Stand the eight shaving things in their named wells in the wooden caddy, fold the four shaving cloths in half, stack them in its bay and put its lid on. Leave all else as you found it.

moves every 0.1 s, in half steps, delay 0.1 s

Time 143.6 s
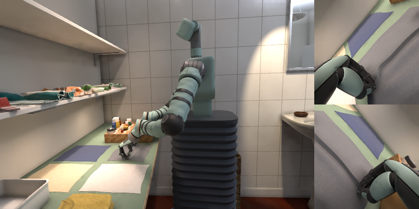C508 R457613554498600501401498510000t513527603i517540603m503537604e523563613 L452613504498600501599502489000t512468601i517466601m504464602e514553439

Rt503529486i498482491 Li498513493m501507497
Ri498482491 Lt505480490i498513492m501508496
Rt503531486i498482490 Lt505479490
R503504502i498482489 Lt506478490i497514491
Rt503532485i498482489 L502500501
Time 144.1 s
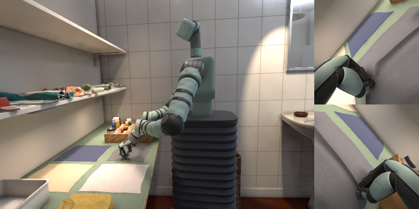C508 R456613554498600501401498510000t513526604i517538604m504536604e523563613 L452613505498600501599502489000t510465601i517468601m504465603e514553439

Lt506478489
Lt506478488
hold
Ri498482490 Lt506478489i497513491m501507496
R503504502499500497500t502525491i499490495m500497497 L500502500499500497500t504485494i499505497m500501498
R503504502498500495500t500513497i500502499m500505499 L500502500498500495500t503495500i500495501m500495501
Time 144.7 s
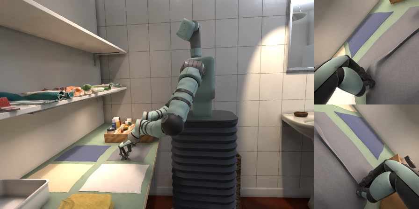C508 R457613554498600500401498510000t513526604i517537604m504537604e523563613 L452613505499600501599501489000t511464601i517467602m504465603e514553439

Rt499500500i501515502m500513501 Lt502509503i501482504m499485502
Rt499495500i500519501m500516500 Lt503516503i501479503m500484502
Rt499491501i500519500m501517500 Lt503519503i501481502m501482502
Rt499490501i500517500m501517500 Lt504519502i500480502m501484501
Rt499491501i500513500m502513500 Lt502515501i500481502m501487501
